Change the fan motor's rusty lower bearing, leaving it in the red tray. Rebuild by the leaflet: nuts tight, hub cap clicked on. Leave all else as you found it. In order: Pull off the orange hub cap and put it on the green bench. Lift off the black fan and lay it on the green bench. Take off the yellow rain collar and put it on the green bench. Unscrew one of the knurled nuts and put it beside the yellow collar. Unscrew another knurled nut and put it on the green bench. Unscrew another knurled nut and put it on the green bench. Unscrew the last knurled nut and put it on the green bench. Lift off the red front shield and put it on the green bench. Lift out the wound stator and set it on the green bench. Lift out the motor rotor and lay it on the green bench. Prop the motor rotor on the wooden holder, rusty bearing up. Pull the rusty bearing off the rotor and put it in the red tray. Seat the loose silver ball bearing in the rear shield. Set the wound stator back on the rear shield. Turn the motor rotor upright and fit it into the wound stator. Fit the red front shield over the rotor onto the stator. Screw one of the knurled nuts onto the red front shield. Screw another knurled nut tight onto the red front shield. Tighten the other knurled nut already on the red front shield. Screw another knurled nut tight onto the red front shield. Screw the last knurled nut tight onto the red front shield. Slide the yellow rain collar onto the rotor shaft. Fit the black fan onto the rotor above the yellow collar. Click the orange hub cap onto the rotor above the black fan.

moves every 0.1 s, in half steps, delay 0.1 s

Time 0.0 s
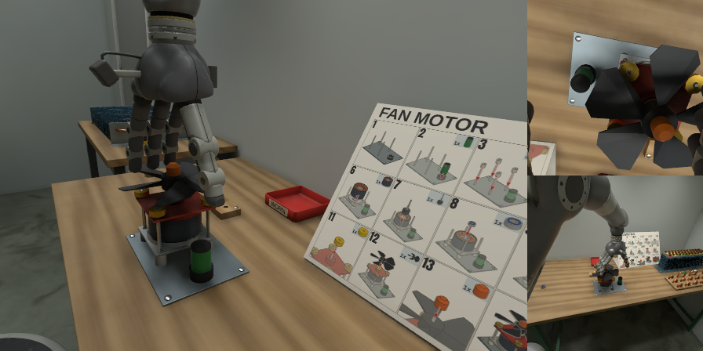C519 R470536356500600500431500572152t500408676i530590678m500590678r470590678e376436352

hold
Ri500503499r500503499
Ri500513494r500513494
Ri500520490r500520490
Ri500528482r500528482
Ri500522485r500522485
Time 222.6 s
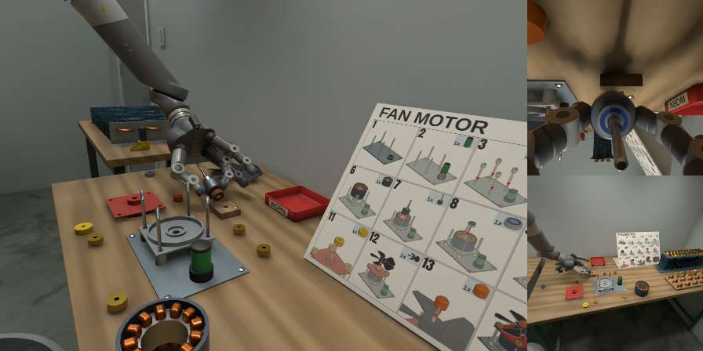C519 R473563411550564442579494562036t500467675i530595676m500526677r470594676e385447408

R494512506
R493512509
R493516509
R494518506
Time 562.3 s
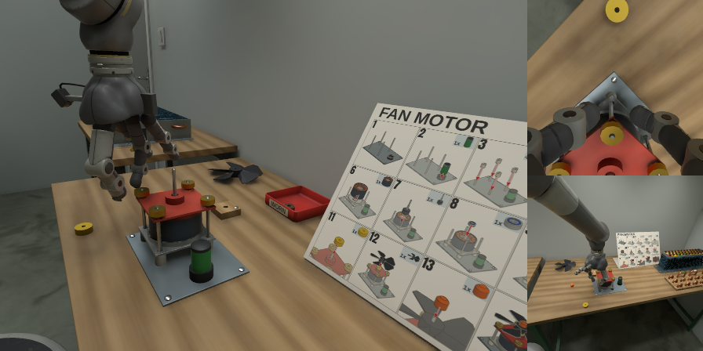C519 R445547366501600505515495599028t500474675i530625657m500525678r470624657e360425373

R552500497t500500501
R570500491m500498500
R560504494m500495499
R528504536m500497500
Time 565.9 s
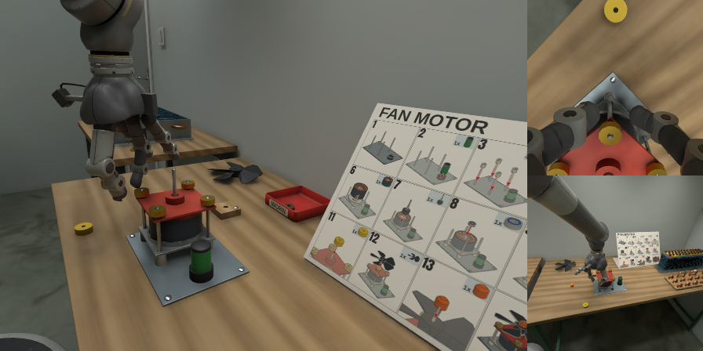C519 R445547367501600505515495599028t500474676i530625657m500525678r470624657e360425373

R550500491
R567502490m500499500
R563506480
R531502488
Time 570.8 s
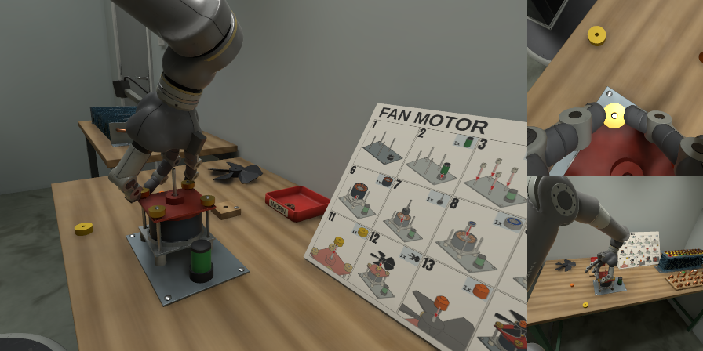C519 R451548369458588522538496592016t500479674i530600675m500518678r470595676e392446370

Rt500532484m500452468
hold
R500500500500500500500
hold
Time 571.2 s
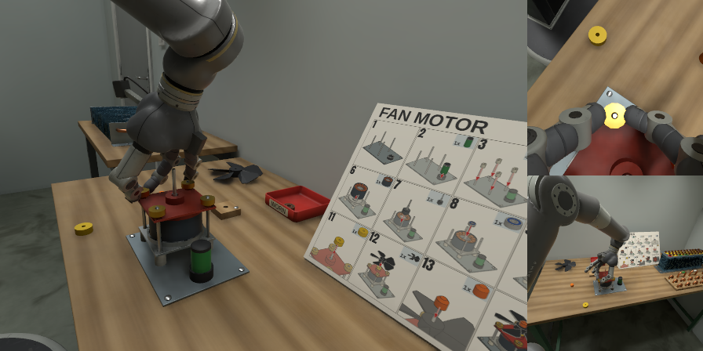C519 R451548369457588522537495593016t500479674i530600675m500518678r470595676e392446370

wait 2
Rt500523490m500463480
Rt500507498m500488496
Rt500499500m500501500
Rt500498500m500502500
Rt500497500m500503500
hold
Rt500498500
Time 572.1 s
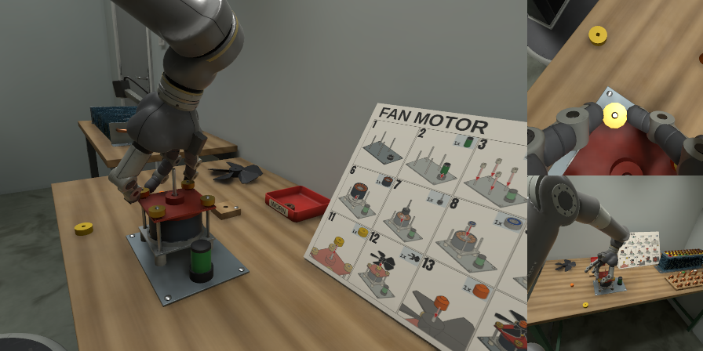C519 R451548369457588522538495593024t500475675i530600675m500522678r470595676e392446370

hold
Rt500500499
Rt500502500
R500500500500498500500
R502498502498490498500
R504498506498480498500
R504500506498472500500
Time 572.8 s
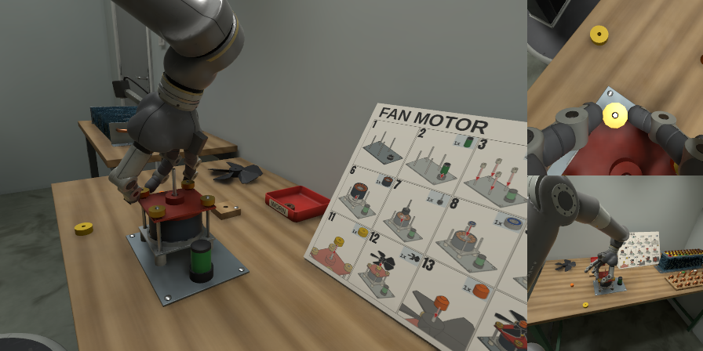C519 R451548370457588518530496595024t500476675i530600675m500522678r470595676e392446371

R502502504498468500500t500501499
R500500504500468500500
R498500504500468500500
R500500504500468500500t500502499
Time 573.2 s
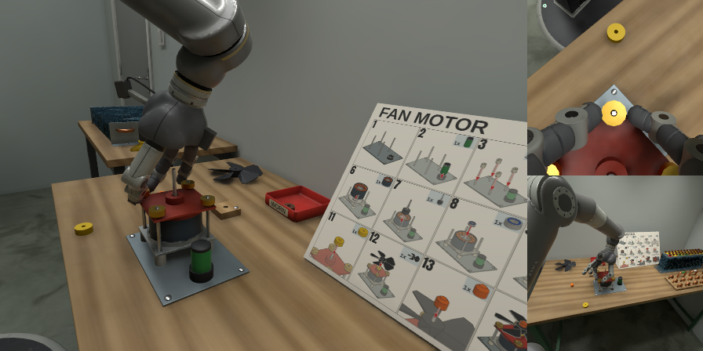C519 R451548370454588506506496600024t500475675i530600675m500522678r470595676e393447373

R500500504500472500500
R500500502500484500500
R500500502t500503499
hold
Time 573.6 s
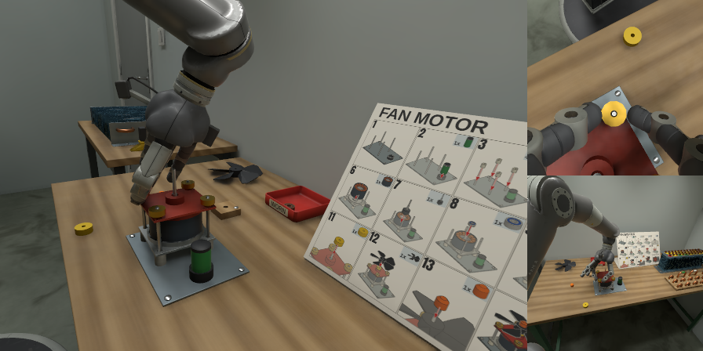C519 R451549370453588500492496600024t500475675i530600675m500522678r470595676e393447374

Rt500498501i500525482m500495500r500530481
Rt500503500i500523483m500491497r500528482
Rt500515495i500515490m500473488r500518488
Rt500529487i500496503m500458475r500497502
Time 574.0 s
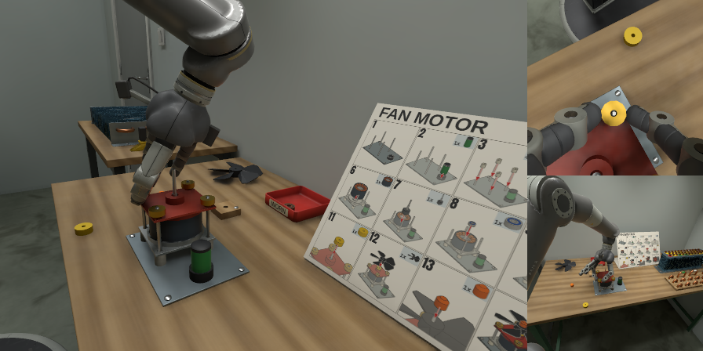C519 R451549370453588500492496600021t500475675i530619662m500519678r470619662e393447374

Rt500533484i500492506m500455471
Rt500534483i500492506m500454471r500492506
R498500500500504500500t500536481i500492505m500450466r500492505
R498500500500516500500t500537480i500492505m500449465r500492505
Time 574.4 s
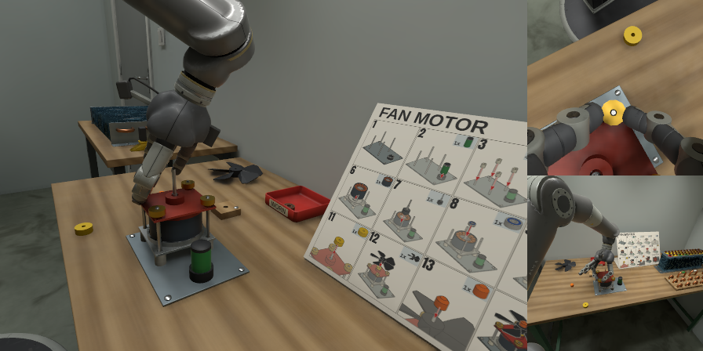C519 R451549370453588500493496600016t500477674i530612667m500517676r470612667e394447374

R498498498500528500500i500492505r500492505
R498498498500534500500i500492505r500492505
R496498498500536500500i500492504r500492505
R498498498500538500500r500493504
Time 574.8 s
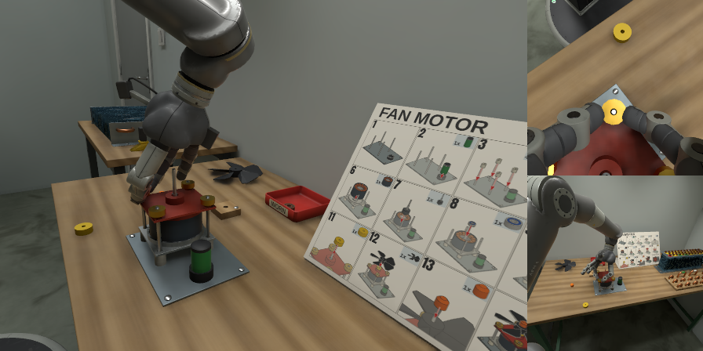C519 R451549370454588509513497599016t500478674i530603673m500517677r470602673e393447372

R498500500500534500500
R500500500500520500500i500496502
hold
hold
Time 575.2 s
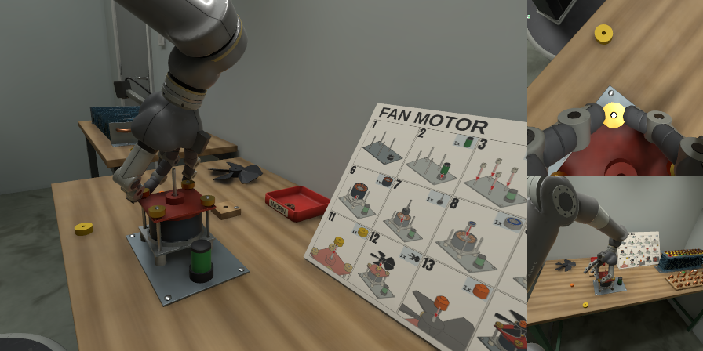C519 R451549370456588518531496595016t500478674i530596676m500517677r470597676e393446370

R500500500500500500500
hold
hold
hold
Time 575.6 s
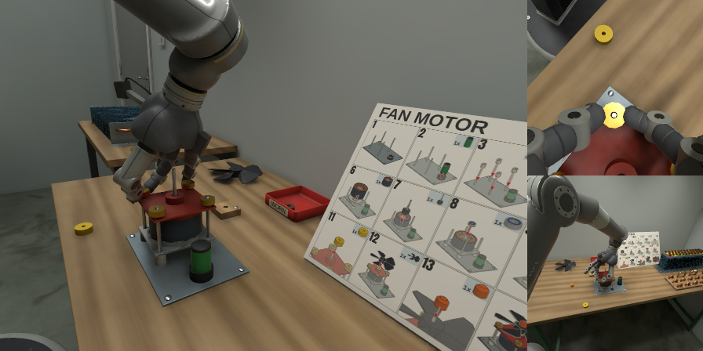C519 R451549370456588518530496595016t500478674i530595677m500517677r470596676e393446370

Rt500529486m500456473r500499500
Rt500511496m500481493
Rt500499500m500500501r500501500
Rt500498500m500502500r500501500
Rt500497500m500503500
Rt500497500m500503499
hold
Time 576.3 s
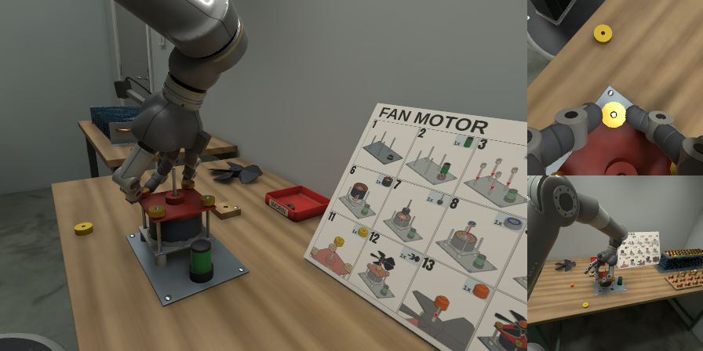C519 R451549370456588518531496595024t500474674i530595677m500521677r470597676e393446370

hold
R500500500i500510495m500504500r500509495
Rt500499501i500517491m500504501r500515491
R500498500500500498500i500521487m500504501r500516490
R494490502495494480500t500498502i500519487r500515490e459462519
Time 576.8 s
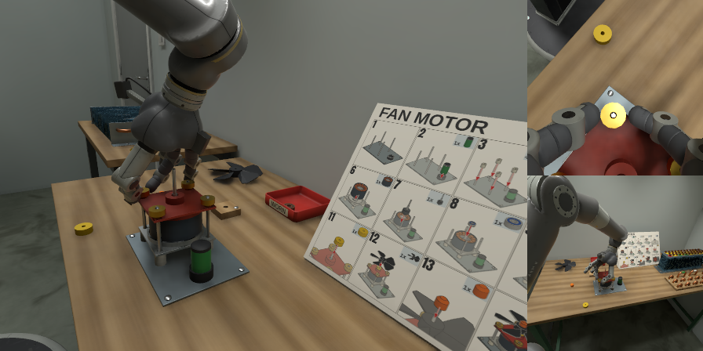C519 R451549370456588518531496595029t500473675i530610669m500525678r470610669e392446371

R486480505489486461500m500502500r500513490e416428530
R479474509489480453500i500509493r500510492e391418523
R478474505491478451500r500506495
R482476503491480450500
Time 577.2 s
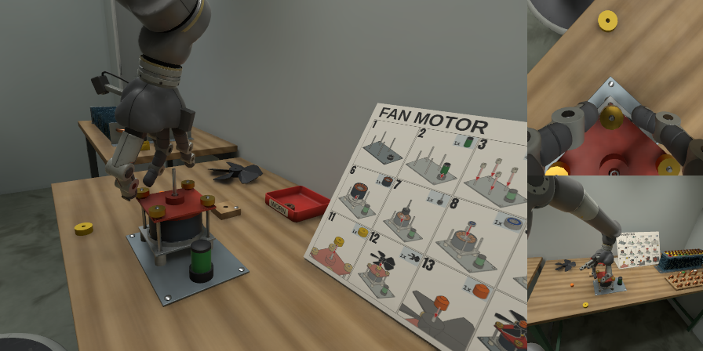C519 R448545371482598508519495598032t500471676i530622659m500527678r470621660e371430375

R486484503494486466500i500502498
hold
hold
Ri500503497
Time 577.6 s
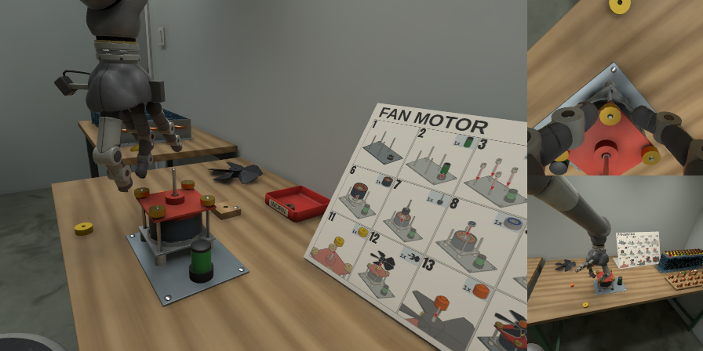C519 R446543371501600504510496599033t500471676i530622659m500527678r470624657e360425375

hold
hold
R510506497501492518500t500503499i500502498m500497499
R516512499502486536500t500507498i500500499m500490497r500498502
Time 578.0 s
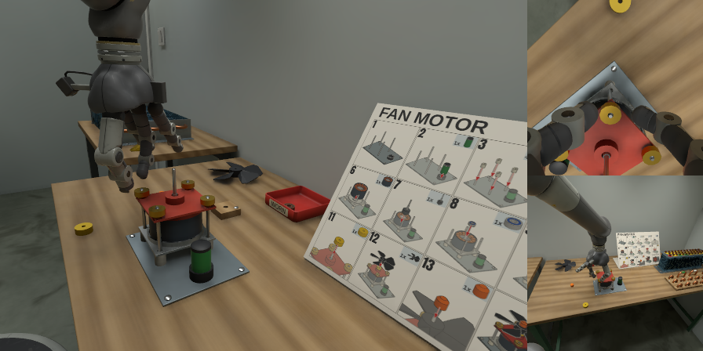C519 R447542371495600504507496600032t500471676i530622660m500527678r470624657e364427375

R522520499501482546500t500504499i500503498m500496499r500499500
R520518497499480548500t500499500i500505496m500502501r500500499
R516518499499484540500t500497501i500505496m500505502
R512522501500488530500i500503497r500505496
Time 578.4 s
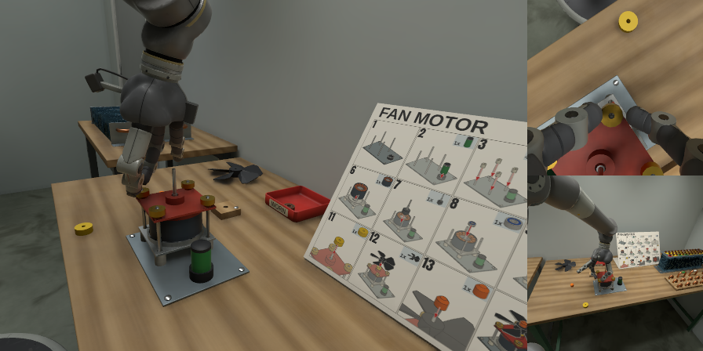C519 R450546370463593502495496600027t500474675i530624658m500524678r470620661e386441376

R506514500499494516500r500505496
R502506500m500496500
Rm500495500
hold
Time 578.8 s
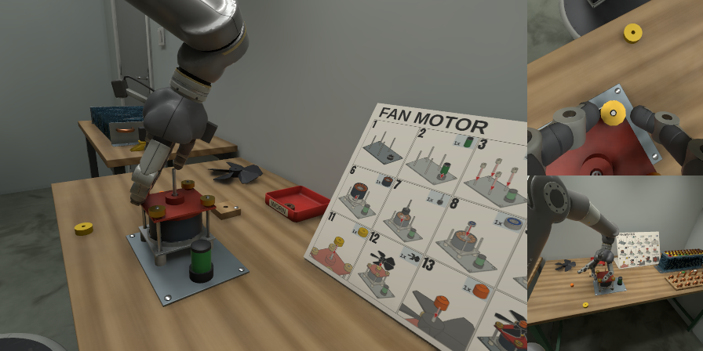C519 R451548370456590500493496600028t500473676i530621660m500524678r470624658e391445376

Rm500495500
Rm500495500
Rm500495500
Rt500506498m500491496
Rt500519493i500500499m500473487r500496503
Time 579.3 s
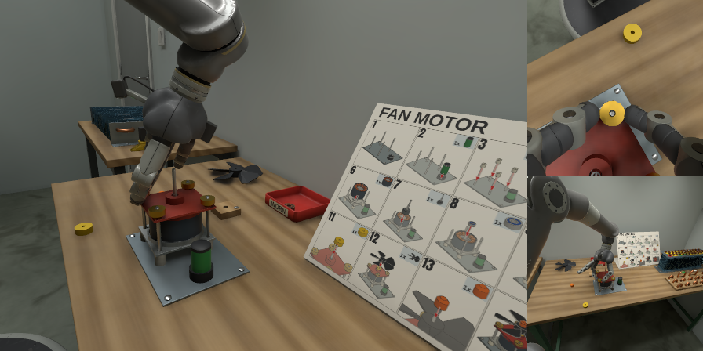C519 R451548371457590500493496600022t500473676i530621660m500518678r470625657e391445376

Rt500524491i500495504m500467483r500492506
Ri500493506m500467483r500493506
Rt500523491i500494505m500466482r500492506
Rt500523490i500495503m500465481r500492506
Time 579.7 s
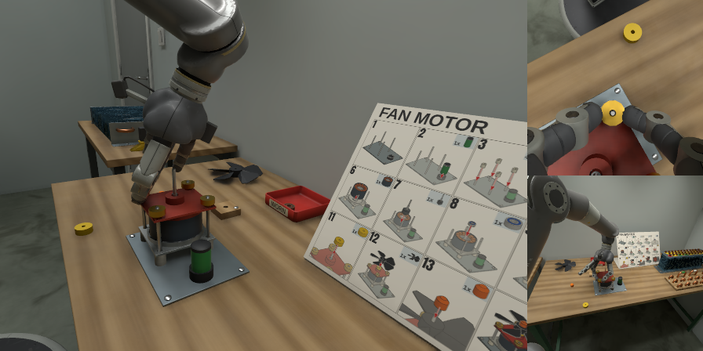C519 R451548370457590500493496600017t500476675i530612667m500516677r470615665e391445376

Rt500524490i500496503m500464480r500492506
R498498500500502502500t500525489i500498501m500462479r500492505
R498498498500512502500t500526489i500501499m500461478r500492505
R500498498500522500500t500530486m500456473r500492505
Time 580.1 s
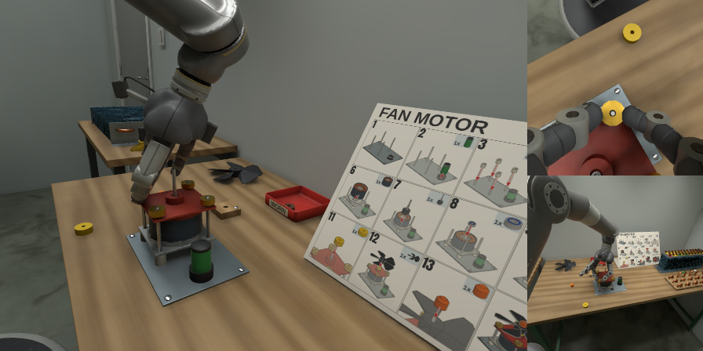C519 R451548370456590502497496600017t500476675i530608670m500516677r470607670e392445376

R498498496500528500500t500533484i500497502m500452469r500492504
R498498498500530500500t500536481i500495503m500448464
R498498498500530500500m500447462
R498498498500528500500t500536481i500498501r500496502
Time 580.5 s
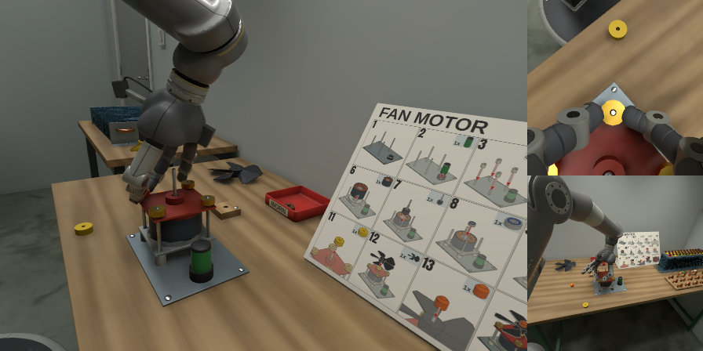C519 R451548370458590512521496598016t500477674i530603673m500516677r470598675e391445374

R498498498500516500500i500498501r500496502
R500498500
hold
Ri500498501
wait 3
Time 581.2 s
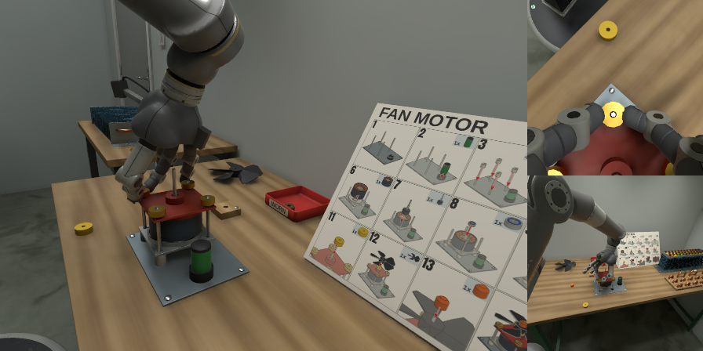C519 R451548370458590514524496597016t500478674i530600675m500516677r470595676e391445373

Ri500498501
R500496500
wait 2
Rt500519493m500469485
Rt500499500i500501500m500499500
Rt500498500m500501500
R500498502500502500500t500497500m500502500
Rt500497499i500499500m500503499
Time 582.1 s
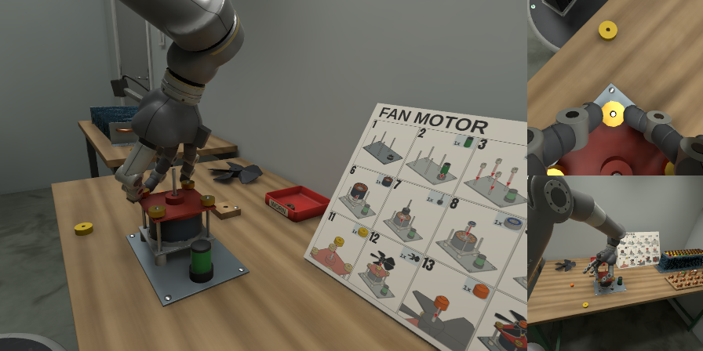C519 R451548370458590514525496597021t500475675i530601674m500519678r470595676e391445373

R500500500t500496500i500506496m500508500r500508496
Rt500494501i500511493r500517491
Rt500496501i500514491r500520488
Rt500499501i500514490r500519487
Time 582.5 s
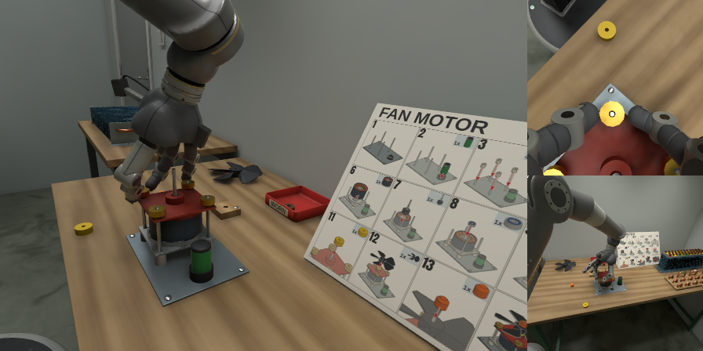C519 R451548370458590515525496597033t500470675i530609669m500526678r470609669e391445373

Rt500501501i500512490r500513490
R488492503497496490500i500511491r500510492e475476514
R470478506494488474500e427438523
R452470509494482464500e393418519
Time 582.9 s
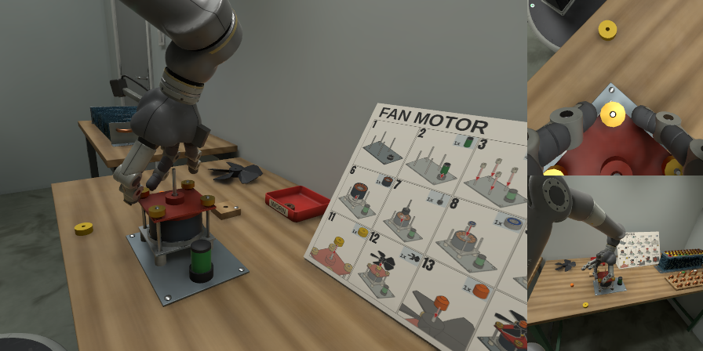C519 R450547370463592512523496597033t500470676i530622659m500527678r470622659e384438376

R441482510493480460500
R437498510495480460500r500501499
R439502512498482466500
R449502509498486472500
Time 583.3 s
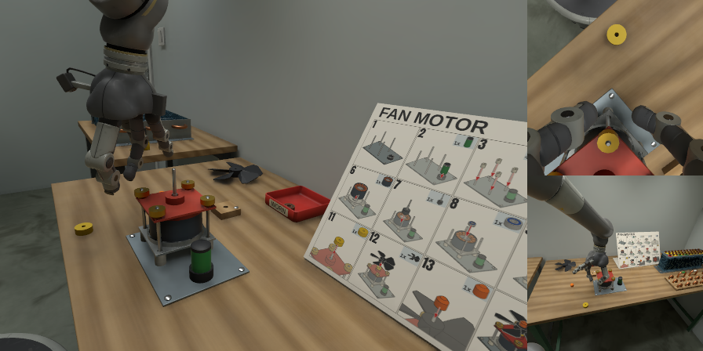C519 R437544372490599505507495600033t500471676i530624657m500527678r470624657e357423377

R472502504499492484500
hold
hold
hold
